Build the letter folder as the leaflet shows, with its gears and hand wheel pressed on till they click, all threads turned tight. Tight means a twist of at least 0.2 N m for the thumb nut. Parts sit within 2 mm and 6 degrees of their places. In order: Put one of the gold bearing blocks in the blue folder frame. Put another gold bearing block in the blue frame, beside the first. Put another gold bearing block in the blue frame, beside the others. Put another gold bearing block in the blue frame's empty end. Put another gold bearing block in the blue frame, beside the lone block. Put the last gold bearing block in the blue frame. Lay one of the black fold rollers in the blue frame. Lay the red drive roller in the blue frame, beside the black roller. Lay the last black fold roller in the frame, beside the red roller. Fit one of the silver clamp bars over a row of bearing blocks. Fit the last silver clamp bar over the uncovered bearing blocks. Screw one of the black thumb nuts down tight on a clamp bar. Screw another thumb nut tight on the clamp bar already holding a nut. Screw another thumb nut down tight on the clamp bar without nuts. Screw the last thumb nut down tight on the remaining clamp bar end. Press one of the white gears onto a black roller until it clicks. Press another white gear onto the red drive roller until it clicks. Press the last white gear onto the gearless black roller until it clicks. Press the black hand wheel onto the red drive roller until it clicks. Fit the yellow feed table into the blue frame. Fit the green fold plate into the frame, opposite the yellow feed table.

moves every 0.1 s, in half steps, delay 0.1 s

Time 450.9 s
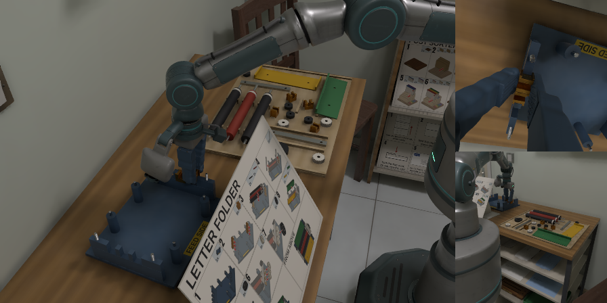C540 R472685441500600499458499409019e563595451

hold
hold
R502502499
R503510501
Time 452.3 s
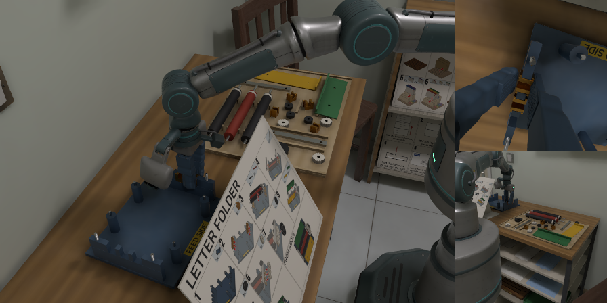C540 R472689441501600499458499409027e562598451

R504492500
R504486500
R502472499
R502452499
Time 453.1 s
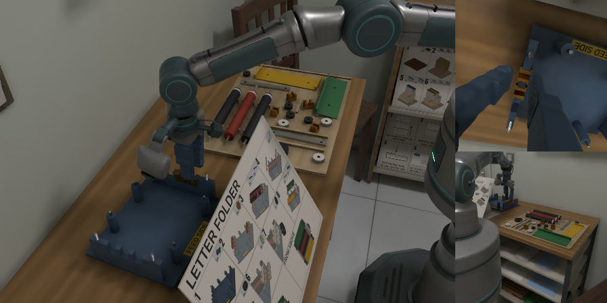C540 R471681440500600499458499409028e563594451

hold
hold
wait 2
R507496501
hold
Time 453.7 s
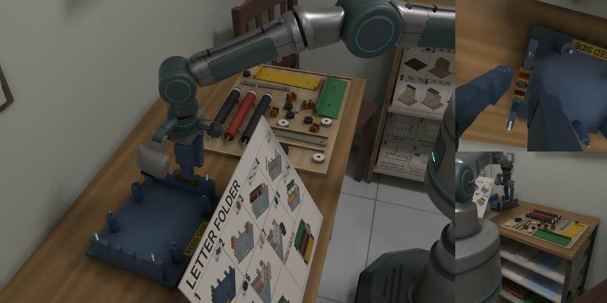C540 R471681440501600499458499409028e563594451

hold
hold
R513480514500508500497
R525464530500518500500
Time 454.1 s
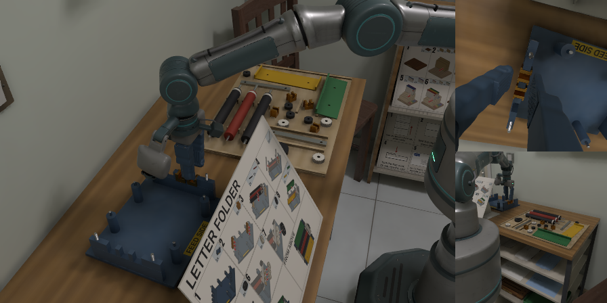C540 R472681441501600499457499410028e564591451

R546464562500536500500
R565482588500552500500
R577498608500562500500
R580502613500566500500
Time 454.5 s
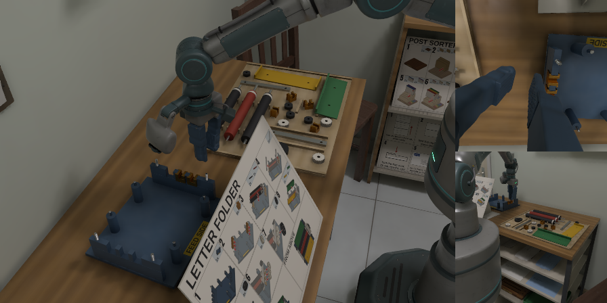C540 R481677454500600498434499425025e568577457

R581506614501568499500
R581508614501568498500
R582508614501566498500
R581508615503566499500
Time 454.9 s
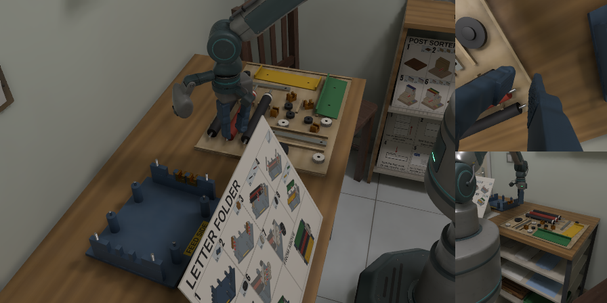C540 R498679480500600498405499469025e577560472

R580506615503566499500
R579508612502568498500
R579508613502568498500
R581508613502568498500
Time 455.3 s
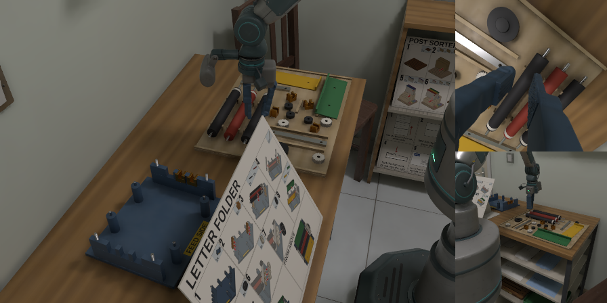C540 R514681503500600499401500517025e583553484

R581508614502566500500
R581508614502566499500
R580508612502566499500
R576510609502566499500
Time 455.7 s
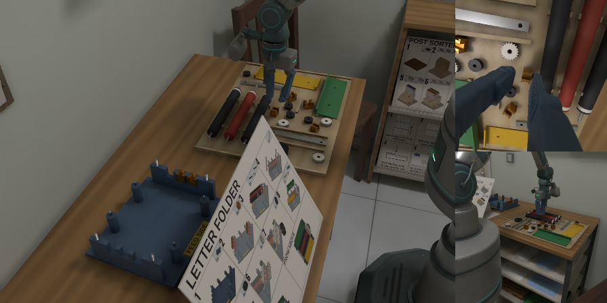C540 R530683526500600499420500560025e591551497

R567516597502558499500
R558524580501548499500
R539530553503532500500
R523532529503518500500
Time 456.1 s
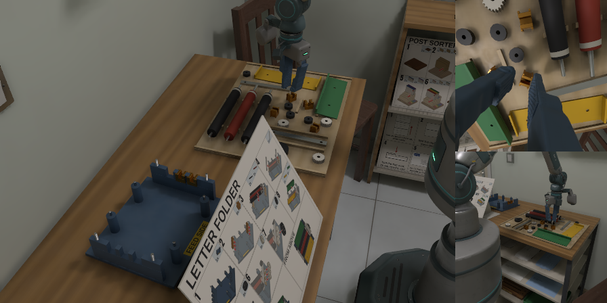C540 R541688543499600499445500584025e595553507

R509522511
R502508501501502498500
R499498497
hold
